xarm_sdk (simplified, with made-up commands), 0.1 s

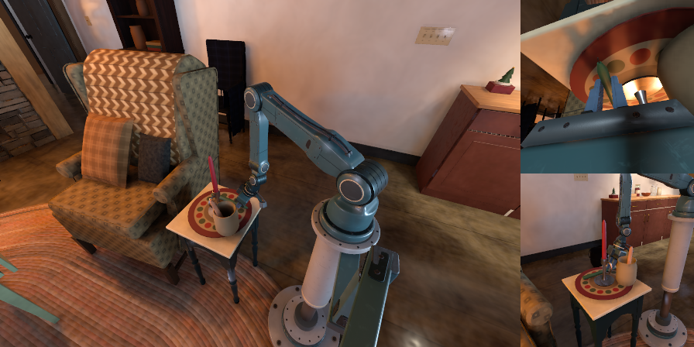R 427 -132 653, 45 -2 -89, 4 100 -1, 16. Camera 57 423 1377, 33 -70 -63, -90 -43 0
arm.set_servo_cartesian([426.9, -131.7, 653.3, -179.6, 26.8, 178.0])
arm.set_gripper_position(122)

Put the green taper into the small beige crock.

arm.set_servo_cartesian([416.8, -147.6, 686.4, -176.8, 26.3, 183.7])
arm.set_gripper_position(4)
